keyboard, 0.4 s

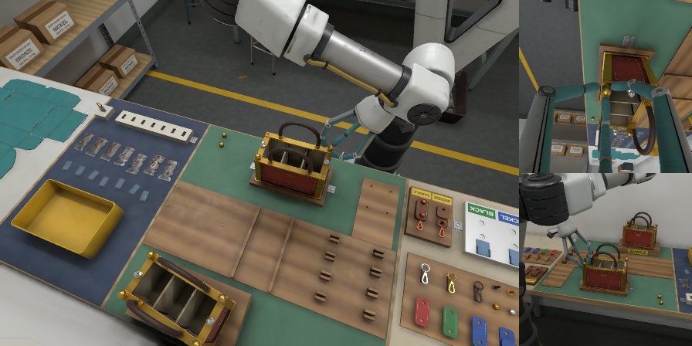R 170 605 441, -38 92 14, -67 -16 -73, 22, tips 0 -17 199, 15 8 199, -15 9 199. Base. Camera 740, -3 86 52, 100 4 0

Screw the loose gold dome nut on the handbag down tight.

> i10 q24 l4 x8 thumb 0 3 0 index -4 -2 0 middle 4 -2 0
